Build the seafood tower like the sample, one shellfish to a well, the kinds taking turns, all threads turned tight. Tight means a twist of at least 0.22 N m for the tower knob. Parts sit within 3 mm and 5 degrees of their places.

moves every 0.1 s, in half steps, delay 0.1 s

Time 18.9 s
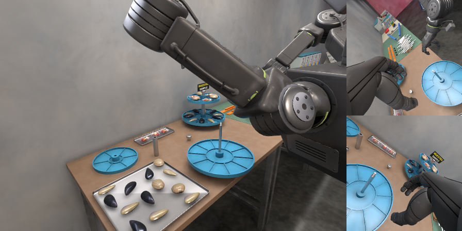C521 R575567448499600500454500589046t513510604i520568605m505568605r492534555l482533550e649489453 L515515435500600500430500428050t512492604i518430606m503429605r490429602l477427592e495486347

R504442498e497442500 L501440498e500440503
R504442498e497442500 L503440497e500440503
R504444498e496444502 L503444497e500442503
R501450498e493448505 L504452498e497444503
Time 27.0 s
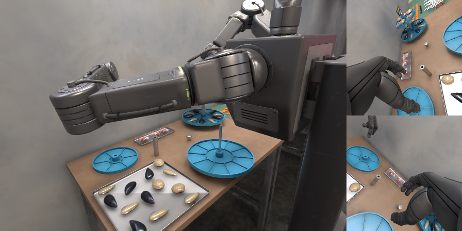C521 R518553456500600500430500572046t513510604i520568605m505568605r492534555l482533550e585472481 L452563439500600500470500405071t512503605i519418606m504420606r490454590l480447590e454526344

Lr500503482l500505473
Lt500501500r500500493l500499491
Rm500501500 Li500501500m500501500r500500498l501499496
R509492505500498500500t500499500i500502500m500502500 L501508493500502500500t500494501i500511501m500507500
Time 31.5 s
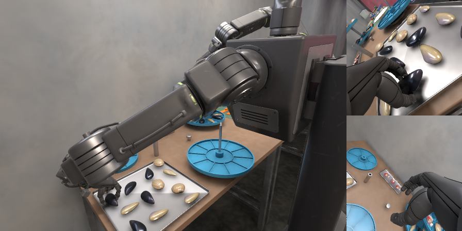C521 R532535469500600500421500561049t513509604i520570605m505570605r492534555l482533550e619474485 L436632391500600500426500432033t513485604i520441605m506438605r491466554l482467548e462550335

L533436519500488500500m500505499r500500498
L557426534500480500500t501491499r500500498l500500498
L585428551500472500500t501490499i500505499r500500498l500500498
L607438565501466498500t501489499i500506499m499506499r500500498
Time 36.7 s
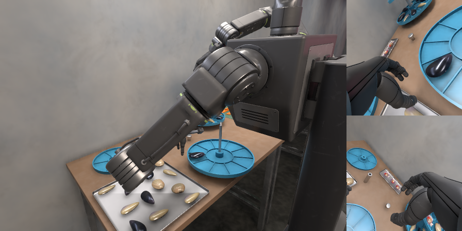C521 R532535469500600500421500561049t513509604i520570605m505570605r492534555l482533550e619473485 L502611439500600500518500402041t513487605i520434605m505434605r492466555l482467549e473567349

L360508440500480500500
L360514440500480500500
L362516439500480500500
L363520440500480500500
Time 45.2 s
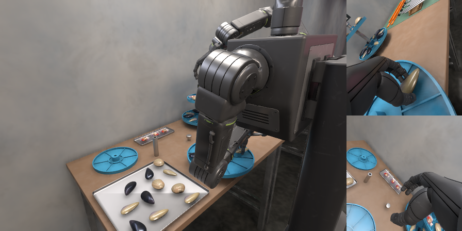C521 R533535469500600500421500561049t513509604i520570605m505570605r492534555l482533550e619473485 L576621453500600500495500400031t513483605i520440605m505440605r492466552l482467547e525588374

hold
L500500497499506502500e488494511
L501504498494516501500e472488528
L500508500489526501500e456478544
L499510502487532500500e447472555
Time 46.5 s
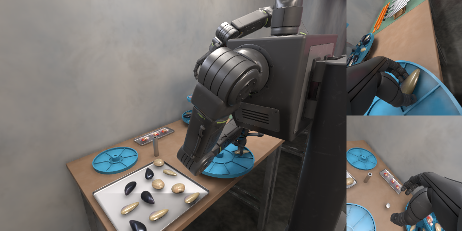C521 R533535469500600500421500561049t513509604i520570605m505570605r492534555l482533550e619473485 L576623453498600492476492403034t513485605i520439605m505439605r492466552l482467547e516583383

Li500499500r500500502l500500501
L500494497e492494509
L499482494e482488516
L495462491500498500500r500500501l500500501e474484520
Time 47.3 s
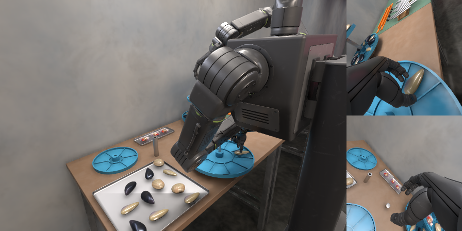C521 R533535470500600500421500561049t513509604i520570605m505570605r492534555l482533550e619473485 L574616449499600493479493402036t513485605i520437605m505437605r492466555l482467549e510581384

L420488383502480501500l500500501e348380554
L402506376500478500500e361382528
L390514379498476499500e379402494
L382516385498476499500e390428451
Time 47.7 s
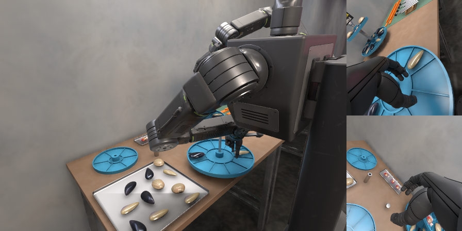C521 R532535470500600500421500561049t513509604i520570605m505570605r492534555l482533550e619473485 L562614433499600496489496401040t513487605i520435605m505434605r492466555l482467550e489567390

L378516393500476500500e400452413
L375516397500476500500e407462383
L374516402502476501500e415472348
L372516403502476501500e430478311
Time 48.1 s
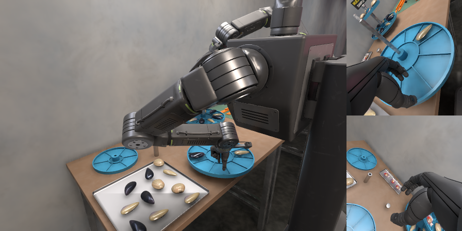C521 R533535469500600500421500561049t513509604i520570605m505570605r492534555l482533550e619473485 L544616416501600496502496400041t513487605i520435605m505434605r492466555l482467550e473558380

L373516406502476501500e447474284
L370516407502478501500e464456285
L369514408503478503500e476432305
L367514410503478503500e486412328
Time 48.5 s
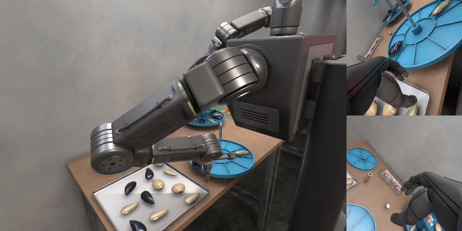C521 R532535469500600500421500561049t513509604i520570605m505570605r492534555l482533550e619473485 L524619402501600497514497401041t513487605i520435605m505434605r492466555l482467550e463554349

L368514412503476503500
L368516412503476503500
L371516415502476501500
L375514419502478501500
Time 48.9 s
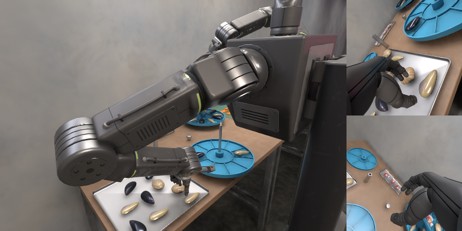C521 R532535469500600500421500561049t513509604i520570605m505570605r492534555l482533550e619473485 L503621389500600499527499404041t513487605i520435605m505434605r492466555l482467550e462540323

L386512425502480501500
L404510437502484501500
L427508453500488503500
L456504472
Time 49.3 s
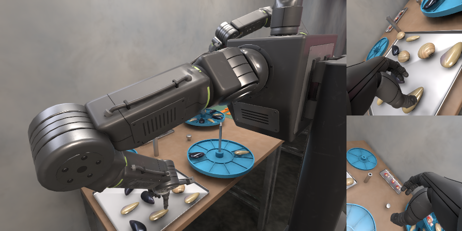C521 R532535469500600500421500561049t513509604i520570605m505570605r492534555l482533550e619473485 L486623377500600500536500407041t513487605i520435605m505434605r492466555l482467550e467529308

hold
hold
hold
hold
L504516498
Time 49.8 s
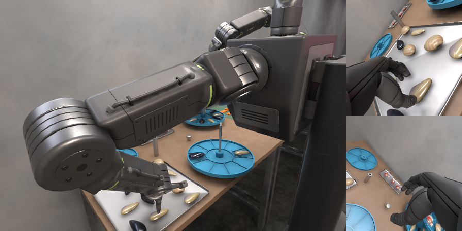C521 R532535469500600500421500561049t513509604i520570605m505570605r492534555l482533550e619473485 L481624375499600500538500408041t513487605i520435605m505434605r492466555l482467550e468526305

L504534498
L504548498
L504550498
L503542500
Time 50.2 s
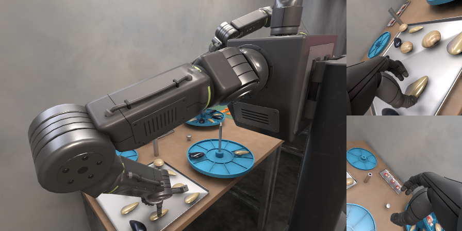C521 R532535469500600500421500561049t513509604i520570605m505570605r492534555l482533550e619473485 L481629375499600500538500408041t513487605i520435605m505434605r492466555l482467550e467529308

L503532500e489518522
L503522500
hold
L503506500
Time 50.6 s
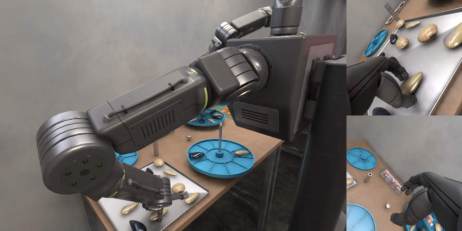C521 R532535469500600500421500561049t513509604i520570605m505570605r492534555l482533550e619473485 L482634375500600500538500408041t513487605i520435605m505434605r492466555l482467550e466533311

hold
hold
L501504498t500496500i499502500m500503500
Lt500494500i499505500m500505500
hold
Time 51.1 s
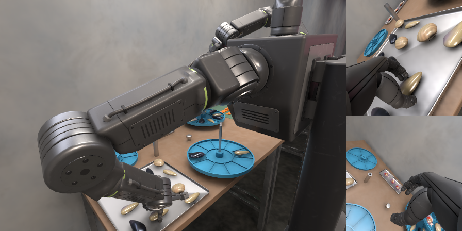C521 R532535469500600500421500561049t513509604i520570605m505570605r492534555l482533550e619473485 L482634375500600500538500408039t512487605i520436605m505435605r492466555l482467550e465533312

L501506498i500505500m500505500
Li500504500m500505500
L500504500t501494500i500504500
Lt501497500m500501500
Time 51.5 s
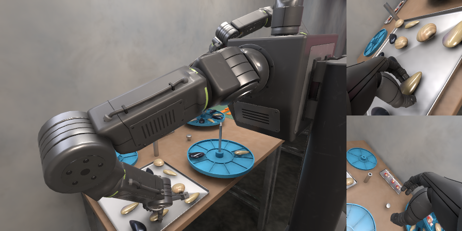C521 R533535469500600500421500561049t513509604i520570605m505570605r492534555l482533550e619473485 L482634375500600500538500408033t512486605i520441605m505441605r492466555l482467550e465533312

Lt501494499i500501500m500501500r500500499l501500499
L500500497i500499500r500500498l501500498
L503494500t501493499i501500500m500502500
L511482506501504498500i500501500r499500498l500500498
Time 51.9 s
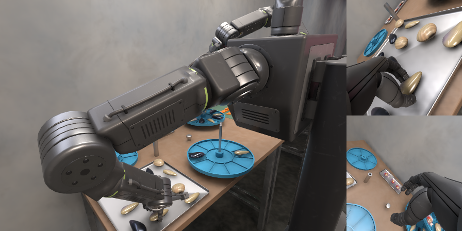C521 R532535469500600500421500561049t513509604i520570605m505570605r492534555l482533550e619473485 L482634375500600500538500408031t512485604i520442605m505441605r492466554l482467549e465533312

L526468516501510498500m500503499r499500498
L552458532500526500500t500496500i499503500m500504499
L579452549502544501500
L603454564500562500500
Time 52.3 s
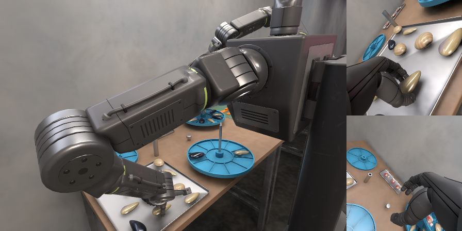C521 R532535469500600500421500561049t513509604i520570605m505570605r492534555l482533550e619473485 L486630377500600500532500405029t513483605i520443605m506442605r491466552l482467547e466532311

L617456575500572500500
L624460578500578500500
L628462581500580500500e470538600
L630466581501580498500e470538622
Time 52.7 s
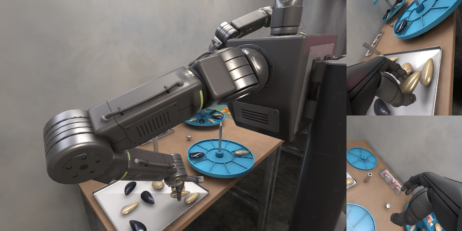C521 R532535469500600500421500561049t513509604i520570605m505570605r492534555l482533550e619473485 L503623389499600500495500400029t513484605i519443606m506442605r491466552l482467547e462535319

L632468582501580498500e471532652
L632470582501580498500e477522683
L630472581500580500500e490506709
L630474581500580500500e510490725
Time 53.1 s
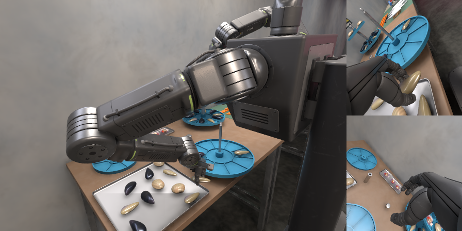C521 R532535469500600500421500561049t513509604i520570605m505570605r492534555l482533550e619473485 L521619400500600500459500409029t513484605i519443606m506442605r491466552l482467547e458540340

L630478581500578500500e534472737
L630484581500578500500t499495499i500501499r500499499l500500499
L629494579500576500500
L618506573500572500500e608446702
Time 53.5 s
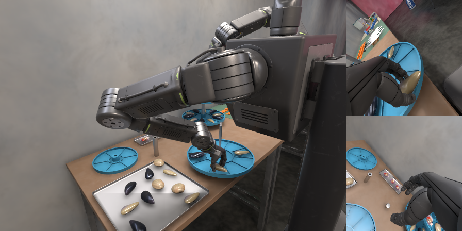C521 R532535469500600500421500561049t513509604i520570605m505570605r492534555l482533550e619473485 L543616415500600500421500438028t512484605i519443605m506442605r491466551l482467547e461538376

L605518565500564500500e610456662
L577528548500550500500e597480613
L550534531501534498500e568496568
L526526516501520498500e539504534
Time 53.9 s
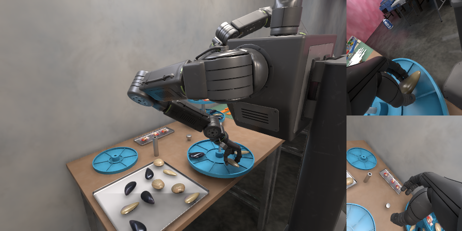C521 R533535470500600500421500561049t513509604i520570605m505570605r492534555l482533550e619473485 L559619425499600499405499468028t512483604i520443605m506442605r491465551l482467546e477531404

Le519504515
hold
hold
hold
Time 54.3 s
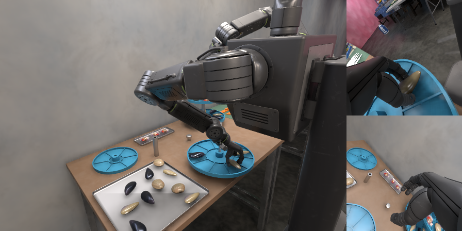C521 R533535469500600500421500561049t513509604i520570605m505570605r492534555l482533550e619473485 L561622427500600500403500474028t512483604i520443605m506442605r491465551l482467546e482532408

hold
hold
L498500496
L498500493
hold
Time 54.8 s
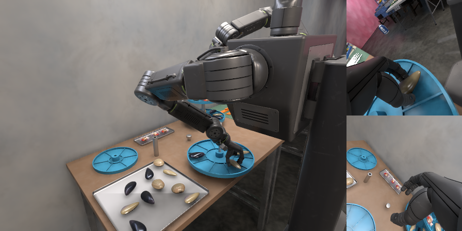C521 R533535470500600500421500561049t513509604i520570605m505570605r492534555l482533550e619473485 L561622427500600500403500474028t512483604i520443605m506442605r491465551l482467546e482532408

hold
hold
L500500497
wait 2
L503504497501506508500
L505510497500512516500e528494523
